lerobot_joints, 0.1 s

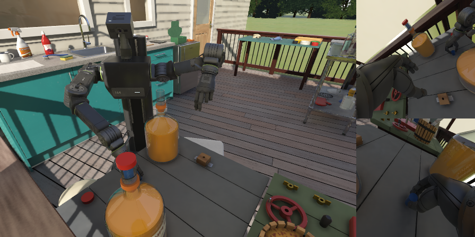R joints 89 -1 -111 51 -73 33 -162, 626 120 35, -15 21 -97, 82 57 -1, 16, tips 12 23 104, 21 51 106, 5 52 105, -8 34 53, -18 33 49. L joints 137 67 -118 87 109 -71 -2, 534 377 315, -3 -2 -100, -94 35 2, 52, tips 13 -7 105, 20 -71 106, 6 -71 105, -8 -34 55, -18 -33 50. Torso joints 542. Base. Camera 1178 267 637, -86 3 -51, 3 100 1
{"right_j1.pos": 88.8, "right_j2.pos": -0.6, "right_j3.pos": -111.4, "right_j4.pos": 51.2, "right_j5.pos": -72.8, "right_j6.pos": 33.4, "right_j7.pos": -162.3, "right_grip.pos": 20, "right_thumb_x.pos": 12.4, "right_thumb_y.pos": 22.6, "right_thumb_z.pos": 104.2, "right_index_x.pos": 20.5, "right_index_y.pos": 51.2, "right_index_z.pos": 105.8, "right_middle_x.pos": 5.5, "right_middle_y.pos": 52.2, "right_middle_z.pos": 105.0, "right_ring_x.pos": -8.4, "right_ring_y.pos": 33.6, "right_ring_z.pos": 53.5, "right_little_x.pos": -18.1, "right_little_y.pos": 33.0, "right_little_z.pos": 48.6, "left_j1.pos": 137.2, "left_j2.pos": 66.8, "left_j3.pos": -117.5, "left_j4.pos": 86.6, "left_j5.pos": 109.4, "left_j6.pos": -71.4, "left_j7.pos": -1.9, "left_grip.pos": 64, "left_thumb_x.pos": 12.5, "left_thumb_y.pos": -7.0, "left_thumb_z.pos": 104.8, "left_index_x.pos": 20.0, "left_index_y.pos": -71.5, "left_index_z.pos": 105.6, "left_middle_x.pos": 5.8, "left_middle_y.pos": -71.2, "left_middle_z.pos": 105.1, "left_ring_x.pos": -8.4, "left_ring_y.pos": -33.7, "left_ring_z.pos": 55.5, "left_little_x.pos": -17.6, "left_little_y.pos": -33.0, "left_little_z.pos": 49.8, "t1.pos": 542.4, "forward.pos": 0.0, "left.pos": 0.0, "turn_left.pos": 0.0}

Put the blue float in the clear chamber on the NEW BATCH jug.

{"right_j1.pos": 93.4, "right_j2.pos": 0.9, "right_j3.pos": -111.6, "right_j4.pos": 55.4, "right_j5.pos": -72.1, "right_j6.pos": 34.8, "right_j7.pos": -160.1, "right_grip.pos": 2, "right_thumb_x.pos": 13.7, "right_thumb_y.pos": 31.3, "right_thumb_z.pos": 101.9, "right_index_x.pos": 19.5, "right_index_y.pos": 44.2, "right_index_z.pos": 103.8, "right_middle_x.pos": 5.5, "right_middle_y.pos": 48.2, "right_middle_z.pos": 104.0, "right_ring_x.pos": -8.4, "right_ring_y.pos": 33.6, "right_ring_z.pos": 51.5, "right_little_x.pos": -17.0, "right_little_y.pos": 33.0, "right_little_z.pos": 47.4, "left_j1.pos": 137.2, "left_j2.pos": 66.9, "left_j3.pos": -117.4, "left_j4.pos": 86.6, "left_j5.pos": 109.4, "left_j6.pos": -71.5, "left_j7.pos": -1.9, "left_grip.pos": 65, "left_thumb_x.pos": 12.6, "left_thumb_y.pos": -6.6, "left_thumb_z.pos": 104.8, "left_index_x.pos": 20.0, "left_index_y.pos": -71.4, "left_index_z.pos": 105.7, "left_middle_x.pos": 5.8, "left_middle_y.pos": -71.3, "left_middle_z.pos": 105.1, "left_ring_x.pos": -8.5, "left_ring_y.pos": -33.6, "left_ring_z.pos": 55.5, "left_little_x.pos": -18.1, "left_little_y.pos": -32.9, "left_little_z.pos": 49.1, "t1.pos": 542.1, "forward.pos": 0.1, "left.pos": 0.0, "turn_left.pos": 0.0}
